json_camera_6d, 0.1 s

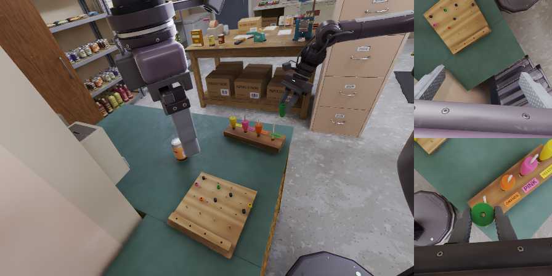R 322 -132 784, -32 82 47, -34 -57 75, 32. L -45 -22 291, 17 75 64, 39 55 -74, 110. Base. Camera 677, -17 -75 -64
{"right": {"position": [0.322, -0.132, 0.784], "rotation": [-0.884, -0.081, -0.461, -0.339, -0.567, 0.751], "gripper": 0.032}, "left": {"position": [-0.045, -0.022, 0.291], "rotation": [0.906, -0.374, 0.198, 0.388, 0.548, -0.741], "gripper": 0.110}, "base": [0.000, 0.000, 0.000]}

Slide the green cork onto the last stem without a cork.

{"right": {"position": [0.321, -0.129, 0.792], "rotation": [-0.885, -0.078, -0.460, -0.340, -0.567, 0.750], "gripper": 0.027}, "left": {"position": [-0.045, -0.021, 0.292], "rotation": [0.906, -0.375, 0.197, 0.388, 0.548, -0.741], "gripper": 0.110}, "base": [0.000, 0.000, 0.000]}
